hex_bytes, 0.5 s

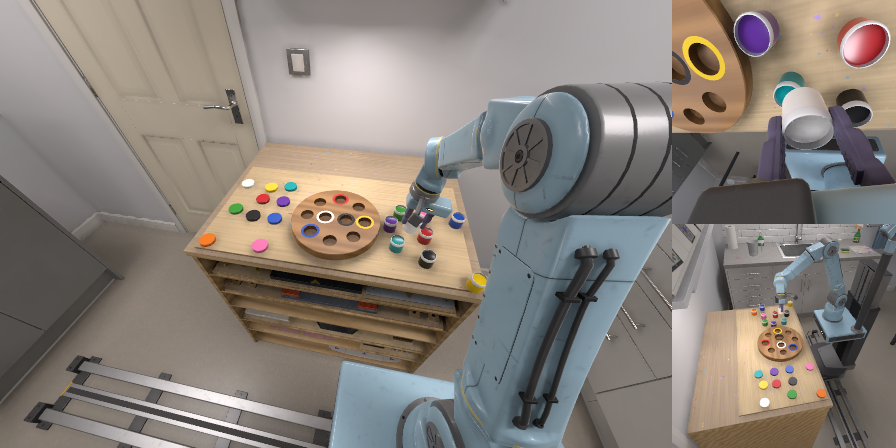R 190 463 451, -19 98 3, 96 19 -18, 38. Base. Camera 582, 0 73 69, 100 0 0

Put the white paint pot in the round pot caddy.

9332329596DF8038029B2800800800
